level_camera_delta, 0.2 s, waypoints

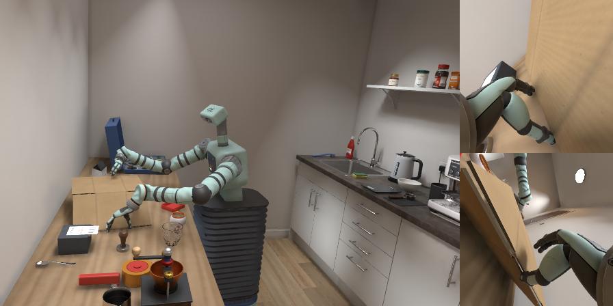R -621 588 1825, -29 74 -61, 33 -52 -79, 53, tips 13 9 103, 18 74 105, 3 74 105. L -454 723 1440, -4 100 2, 87 3 49, 81, tips 7 8 102, 16 -89 104, 2 -90 105. Base. Camera 733, 2 21 98, 100 -9 0

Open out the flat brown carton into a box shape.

R495477510501500499483t511517497i500501500m500501500 L479498547517502507488t509498500i512504502m501502501 B500500500
